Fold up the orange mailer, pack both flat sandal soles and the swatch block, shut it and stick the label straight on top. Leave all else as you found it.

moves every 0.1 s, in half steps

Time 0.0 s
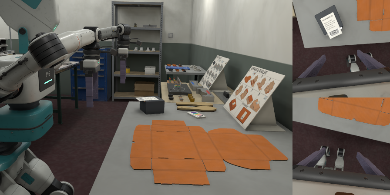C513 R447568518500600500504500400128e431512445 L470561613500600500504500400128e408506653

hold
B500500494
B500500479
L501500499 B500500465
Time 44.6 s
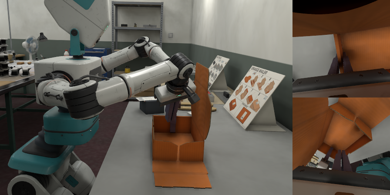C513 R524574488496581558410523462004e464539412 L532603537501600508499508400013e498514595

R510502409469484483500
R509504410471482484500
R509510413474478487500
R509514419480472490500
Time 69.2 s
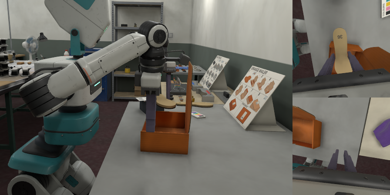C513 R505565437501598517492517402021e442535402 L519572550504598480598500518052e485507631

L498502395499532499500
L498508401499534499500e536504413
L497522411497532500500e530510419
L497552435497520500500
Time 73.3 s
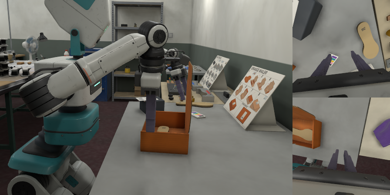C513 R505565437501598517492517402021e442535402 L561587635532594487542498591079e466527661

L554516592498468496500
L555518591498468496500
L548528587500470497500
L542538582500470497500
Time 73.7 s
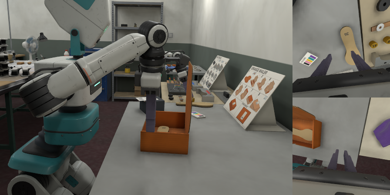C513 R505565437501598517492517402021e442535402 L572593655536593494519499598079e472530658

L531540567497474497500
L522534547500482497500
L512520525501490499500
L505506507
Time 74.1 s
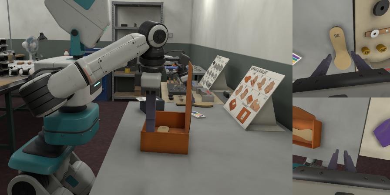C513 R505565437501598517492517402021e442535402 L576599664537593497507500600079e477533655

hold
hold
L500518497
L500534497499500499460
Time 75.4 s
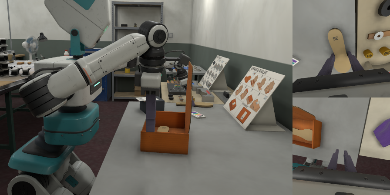C513 R505565437501598517492517402021e442535402 L576604664538593497507500600053e476535656

L500464500
L500448500
L500446500
L500464500
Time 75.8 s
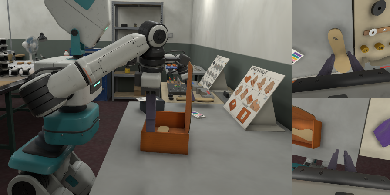C513 R505565437501598517492517402021e442535402 L576594664538593497507500600053e476531655

hold
hold
hold
L492468479501510499500
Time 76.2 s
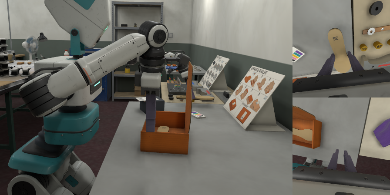C513 R505565437501598517492517402021e442535402 L576592663537593497508500600053e476531655

L482438457501520499500
L470426440500528500500
L460434428499532501500
L448454420499532501500
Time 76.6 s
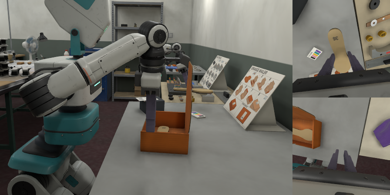C513 R505565437501598517492517402021e442535402 L569577649536592489530499595053e471526657

L437474412499532501500
L429490411499532501500e457500526
L429494411499532501500e461502522
L427496411499532501500e467506519
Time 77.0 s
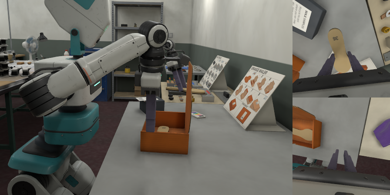C513 R505565437501598517492517402021e442535402 L554575629533593481552499585053e462525663

L427496411499530501500
L428494413499530501500
L429496411499532501500
L428496410499532501500
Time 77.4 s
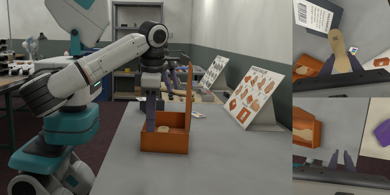C513 R505565437501598517492517402021e442535402 L538574609527593474571499571053e457527665

L427494411499530501500
L429494411499530501500e501488496
L432494408499532501500e508482491
L443496402499532501500e523472481
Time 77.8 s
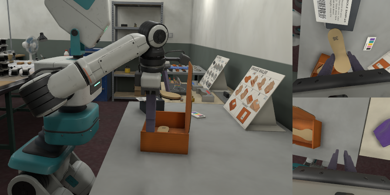C513 R505565437501598517492517402021e442535402 L523572589521593469585499552053e457524665

L458498397499532501500e540468468
L477500392499532501500e553462454
L492498390497532500500e562460441
L499498388497530500500e566464433
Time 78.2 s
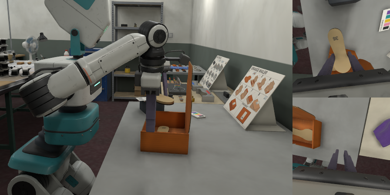C513 R505565437501598517492517402021e442535402 L518572565511593465595500530053e469516654

L502500388497530500500e567472426
L502500388497530500500e566480419
L502498388499530499500e560486414
L502500391499530499500e557492408
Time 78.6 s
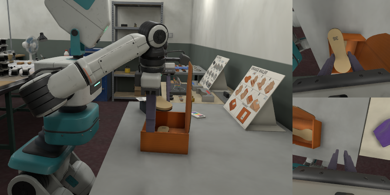C513 R505566437501598517492517402021e442535402 L519572540502593463600500506053e483510636

L501508395499530499500e552500410
L501532409497526500500e545512422
L501562431497518500500e538528440
L501586460499510499500e530538467
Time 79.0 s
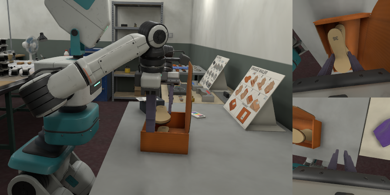C513 R505566437501598517492517402021e442535402 L519582522496593463599500489053e494513618

L501600487e522540490
L501590501e516536501
L500568503499498501510e511528499
L501536501
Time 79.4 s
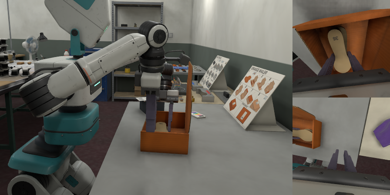C513 R505565437501598517492517402021e442535402 L519600522495593462599500489053e498521617

L500510500500500500500
hold
hold
hold
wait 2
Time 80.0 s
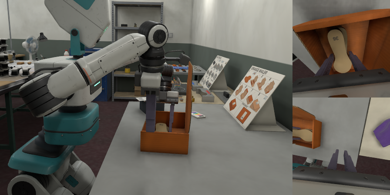C513 R505565437501598517492517402021e442535402 L519600522495593462599500488063e498521617

L500466497
L501430496
L501410501
L501410514500500500503
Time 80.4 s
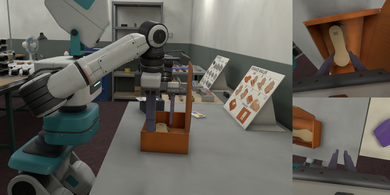C513 R505565437501598517492518402021e442535402 L519587521496593462599500489063e496517617

L505432548506494500500
L509460582510486501506e468474547
L510482599511486502500e466484558
L513494604511486502500e467496562
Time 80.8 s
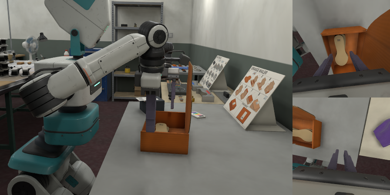C513 R505565437501598518492518402021e442535402 L520576537498595467600501496069e489511627

L513498604511486502500e467500560
L513500604511486502505e467504557
L522504601511486502500e471508547
L534510596511486502503e479510535
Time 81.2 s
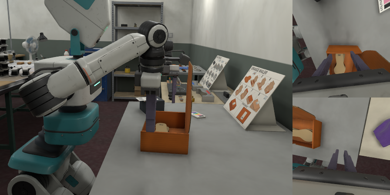C513 R505565437501598517492518402021e442535402 L524577560500597475600502508074e482513640

L553516584511486502500e494512516
L568522573513486501500e508512500
L578528563513486501500e519512485
L582530556511486502505e527512473
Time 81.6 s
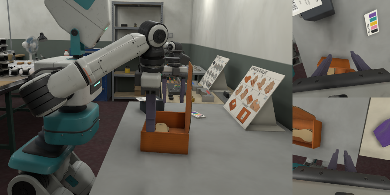C513 R505565437501598517492517402021e442535402 L538581577501598483598503519077e483516641

L585530553510486501500e531514469
L585530553511486499500
L583530554511486499500
L583532554511488499503
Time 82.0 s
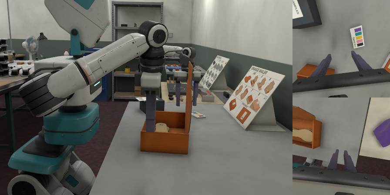C513 R505565437501598517492517402021e442534402 L556588590500600490596503529082e491520633

L575540557511488499500
L562548559511486499500
L545546552510488498500
L532536540507492498500
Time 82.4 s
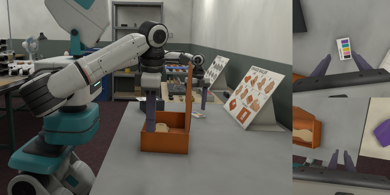C513 R505565437501598517492517402021e442535402 L570597603499600498592501538085e498527624

L515518522
L506506505
hold
hold
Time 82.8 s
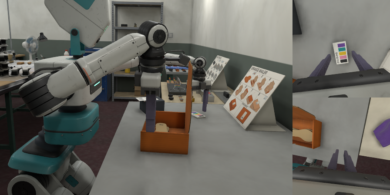C513 R505565437501598517492517402021e442534402 L572600605500600499592500540085e499530623

L500518500
L500534500501498499460
L500528500501498499460
L500510500500500500460
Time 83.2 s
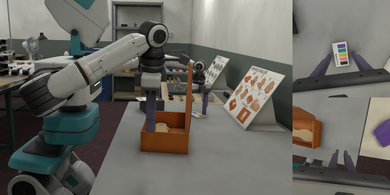C513 R505565437501598517492517402021e442535402 L572605605501600500591500541085e499531624

L500502500
L501502499500500500476
hold
hold
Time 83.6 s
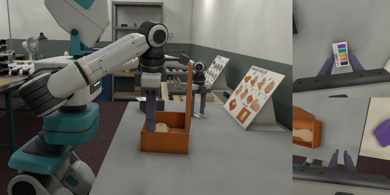C513 R505565437501598517492517402021e442534402 L572605605500600500591500540054e499532624

hold
L500498500
L500484500
L500466500
L499450499
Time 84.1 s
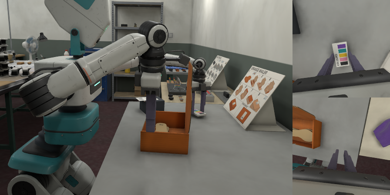C513 R505565437501598517492517402021e442535402 L572600605500600500591500540054e499530624

L500444500
L500464500
hold
L500500500
hold
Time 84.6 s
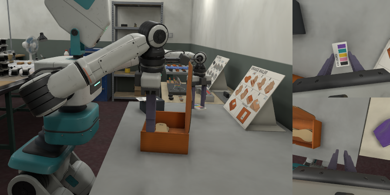C513 R505565437501598517492517402021e442534402 L572594605500600500591500540054e498527622

L497496497
L488472481500504500500
L476446461500508500500
L457438447501512501500e479452505
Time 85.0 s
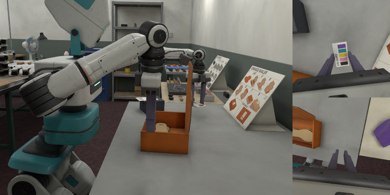C513 R505565437501598517492517402021e442534402 L569588601501600500593499538054e497523623

L441446440501514501500e474450514
L425464440499514501500e469458528
L414480440499514501500
L410488442499514501500
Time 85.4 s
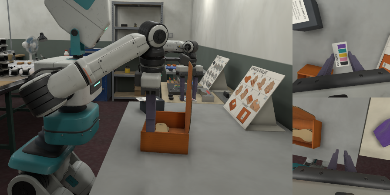C513 R505565437501598517492518402021e442535402 L553579588501600501596499527054e490513628

L408490441499514501500
L408492441497512503500
L411492440497512503500
L419492432500514503500e491476486
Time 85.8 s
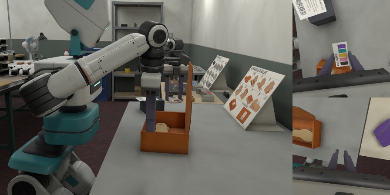C513 R505565437501598517492518402021e442535402 L533577574501600500598499518054e485509632

L431494418500516503500e503474464
L453498406499514501500
L473500396499514501500
L484502393499514501500
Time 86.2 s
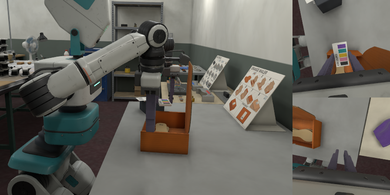C513 R505565437501598517492517402021e442535402 L522576554500600501600500506054e488505620

L488502392499514499500
L488502392499512499500e516496409
L488502394499512499500e511498405
L490510396499514499500e508510408
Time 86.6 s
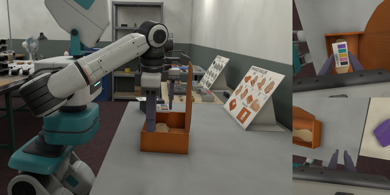C513 R505565437501598517492517402021e442534402 L520577530500600501600500496054e492504599

L490524401499514499500e507520412
L493556431499510499500e511528437
L497582462
L499582486
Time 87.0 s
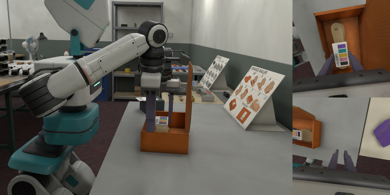C513 R505565437501598517492517402021e442535402 L518588514501600501599500489054e495510585

L500564497499500501513
L501534501
L500510503
hold
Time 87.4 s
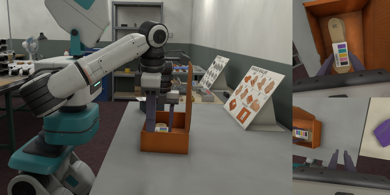C513 R505565437501598517492517402021e442535402 L518597514500600500599500489067e497514584

L500500500
hold
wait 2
R500496500e497490500 L500496500
R500482500e497478500 L500482500e499478499
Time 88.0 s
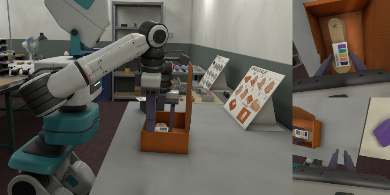C513 R505565437501598517492517402021e442534402 L518597514500600500599500489067e497514584

R500466500e500464500 L500466500e499462499
R500454500e500456500 L500454500e499454501
R500450500e501454501 L500450500e499454501
R500452500e501456501 L500452500e499456501
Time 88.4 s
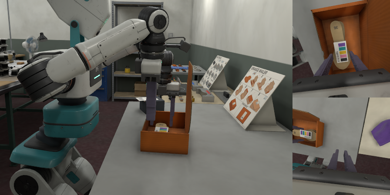C513 R505555437501598518492518402021e442525403 L518587514500600500599500489067e497505584

R500460500e500460500 L500460500e500460500
R500476500e497468497 L501476501e503468500
Le503488500
L500500500
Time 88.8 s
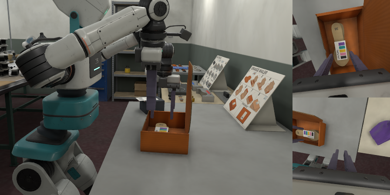C513 R505550437501598517492517402021e442518402 L518581514500600500599500489067e497498584

hold
hold
hold
R528496520507494493516 L506470505499506499497
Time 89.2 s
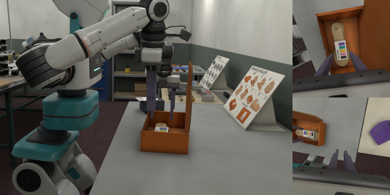C513 R505550437501598517492517402021e442519402 L518581514500600500599500489067e497498584

R554496541514488488538 L513438515498514496489
R569494555518484484500 L523426529497522494500
R576494559520482481540 L529426537495530493480
R576494559520482481534 L532426540495536493500
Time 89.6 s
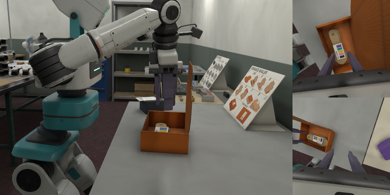C513 R519549448509595531506530405065e449518405 L523566519504600497596495473047e495493592

R576494559519482479538e536492517 L533426541495536493492
R576492559519482479500e538496518 L535426542495534493500
R572490558520482481514e539502519 L533426541495534493492
R562494548518484484500 L533426538495536493500
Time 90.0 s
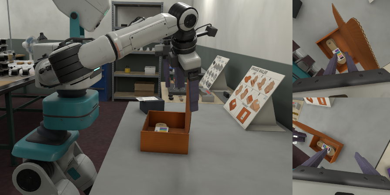C513 R536547461516587547525542413115e458517409 L530550529508599491585489448031e493490602

R548496536512490487500 L533426541494536492491
R525496520507496493500 L533424541494534492500
R507498507 L532426540495534493492e488488519
L532426540495536493500e489488512
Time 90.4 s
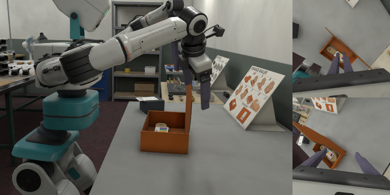C513 R542546467519583552532545417115e462518412 L537533538510598484567481428014e491488609

L532428540495536493494e492490506
L531434531495536493500
L528446514497534492500
L527476476498522493500
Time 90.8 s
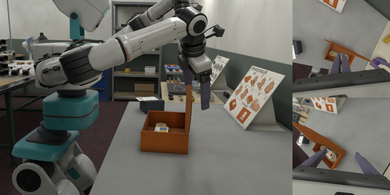C513 R542546466519583552532545417115e462518412 L544518544510597477544475414005e490486608

L526502439498510496500
L521518430
L513518444
R499498501 L506512470500500500500
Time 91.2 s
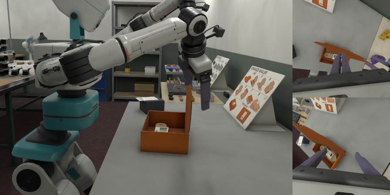C513 R542547466519583552531545417115e462518412 L548520531511597476539474412005e492488594

hold
hold
hold
L500514500
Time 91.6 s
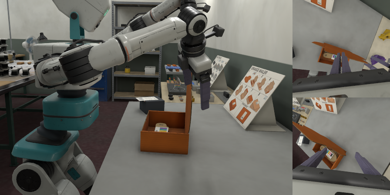C513 R542546466519583552532545417115e462518412 L548521530510597476539474412005e492488593

L497528500500502500500
L493528502
L486518503
L472520504
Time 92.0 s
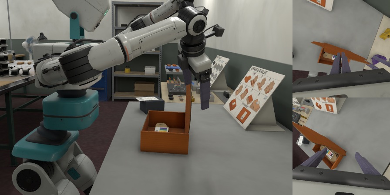C513 R542546466519583552532545417115e462518412 L546524531511596476538473412005e493489598

L462526506
L458536505
L458544505
L466554504
